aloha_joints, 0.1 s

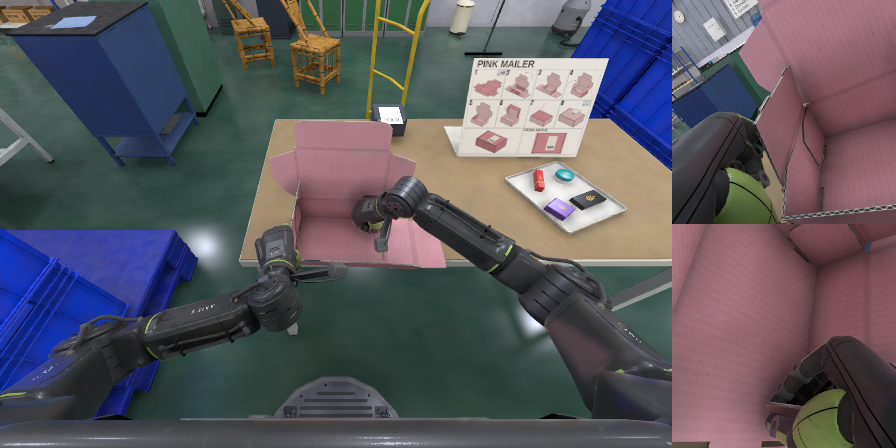R joints 46 28 -58 92 42 -67 -18, 528 -97 817, 21 -29 -93, 46 87 -17, 1, tips 15 38 124, 20 52 122, 4 55 124, -12 56 121, -27 55 109. L joints 29 31 -69 129 -22 -99 85, 420 100 885, 43 -2 -90, -87 -30 -40, 54, tips 15 1 124, 14 -94 125, 6 -44 74, -10 -40 66, -21 -39 60. Torso joints 432. Base. Head 0 52. Camera 95 0 1394, 62 0 -79, 0 -100 0
[0.510, 0.542, -1.203, 2.260, -0.390, -1.723, 1.490, 0.57, 0.015, 0.001, 0.124, 0.014, -0.094, 0.125, 0.006, -0.044, 0.074, -0.010, -0.040, 0.066, -0.021, -0.039, 0.060, 0.802, 0.487, -1.014, 1.605, 0.737, -1.162, -0.309, 0.01, 0.015, 0.038, 0.124, 0.020, 0.052, 0.122, 0.004, 0.055, 0.124, -0.012, 0.056, 0.121, -0.027, 0.055, 0.109, 0.432, 0.000, 0.000, 0.000, -0.002, 0.908]

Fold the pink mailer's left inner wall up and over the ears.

[0.527, 0.530, -1.182, 2.216, -0.364, -1.695, 1.481, 0.56, 0.015, 0.001, 0.124, 0.015, -0.094, 0.125, 0.006, -0.044, 0.074, -0.010, -0.040, 0.066, -0.021, -0.039, 0.060, 0.789, 0.488, -1.026, 1.583, 0.736, -1.153, -0.320, 0.00, 0.016, 0.048, 0.120, 0.021, 0.052, 0.123, 0.004, 0.056, 0.124, -0.012, 0.056, 0.121, -0.028, 0.055, 0.109, 0.432, 0.000, 0.000, 0.000, 0.001, 0.907]
